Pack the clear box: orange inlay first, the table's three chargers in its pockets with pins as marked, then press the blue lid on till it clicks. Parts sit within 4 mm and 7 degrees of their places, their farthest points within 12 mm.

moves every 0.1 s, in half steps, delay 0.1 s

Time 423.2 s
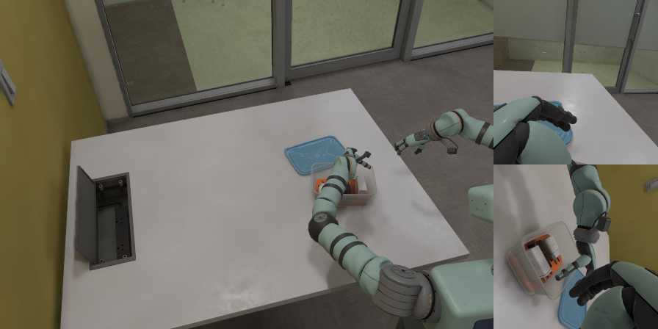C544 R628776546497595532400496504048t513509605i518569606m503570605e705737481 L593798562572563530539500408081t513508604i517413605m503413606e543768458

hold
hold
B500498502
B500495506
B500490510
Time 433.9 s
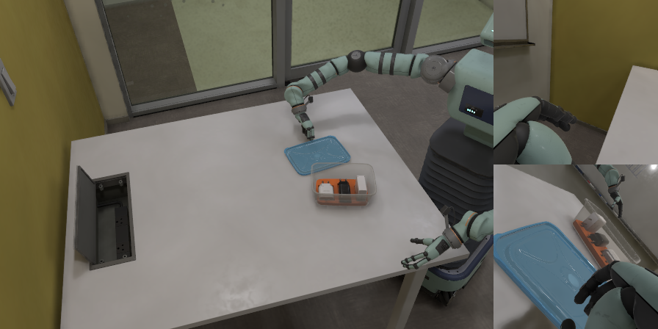C544 R550820620505599487534486407012t514522591i514557591m505536563e603754664 L610798456432563538549500587081t513508604i517413605m503413606e723768480

R504506499
R504516499
R504522499
R503524497
R504522499
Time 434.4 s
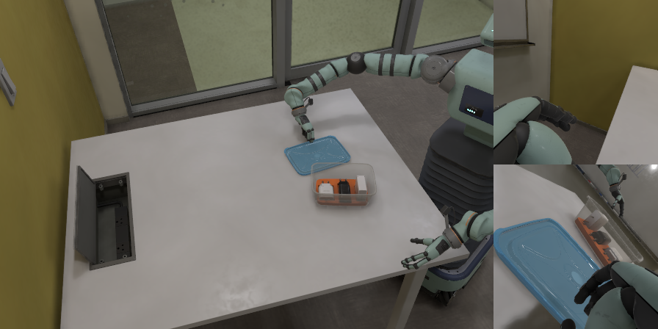C544 R550823620505599487534486407012t514522591i514557591m505536563e602756662 L610798456432563538549500587081t513508604i517413605m503413606e723768480

R506516498
R504506499
hold
hold
Ri499501502
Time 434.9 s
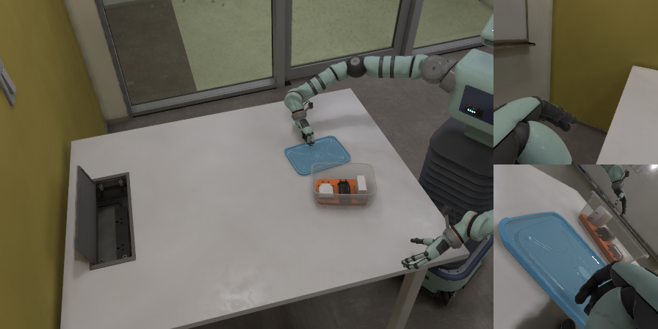C544 R550827619505599487534486407012t514522591i515556590m505536563e602759661 L610798456432563538549500587081t513508604i517413605m503413606e723768480

Rt501503500i500499502
Rt501505500i500496501
hold
R502502501i500496501
Ri500496501
Rt500501500
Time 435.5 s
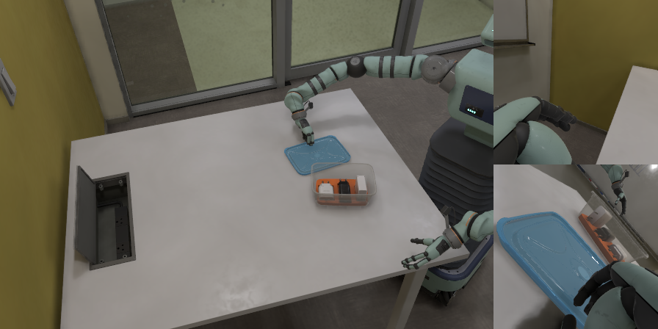C544 R550827619505599487534486407005t515527591i515553591m505536563e602759661 L610798456432563538549500587081t513508604i517413605m503413606e723768480

Rt500502500i501496501
Rt500502500i501496501
Rt500503500i500496501
Rt500504500i500496501
Rt500499500i500496501
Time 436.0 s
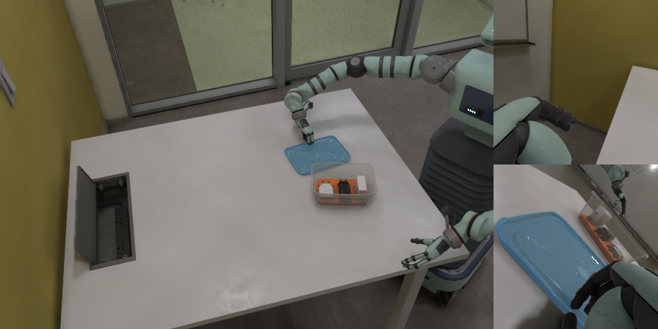C544 R550827619505599487534486407000t515529591i516547591m505536563e602759661 L610798456432563538549500587081t513508604i517413605m503413606e723768480

Rt500500499i500500501
Rt501509495i502492496m500500498
Rt502518489i503485489m500500497
Rt504522485i505482484
Rt503521485m500500497
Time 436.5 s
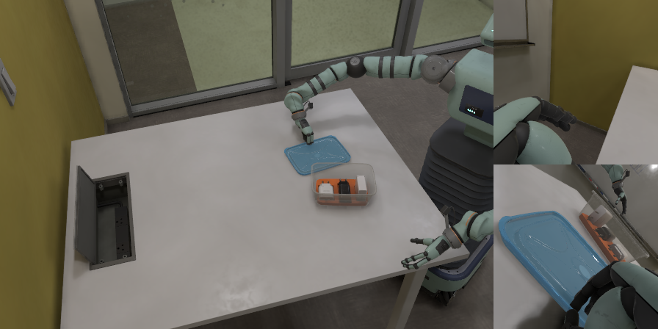C544 R550828619505599487534486407000t515532590i516543591m505537560e602759661 L610798456432563538549500587081t513508604i517413605m503413606e723768480

Rt504522485i505481484
Rm500500497
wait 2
R504486499i505481483m500500497 L502492508497502503500t500496501i500502501m500502500
R504472499 L502488514496504507500t500490501i500508501m500508500
R504452499 L504482522493506512500t500487500i500511500m500511500
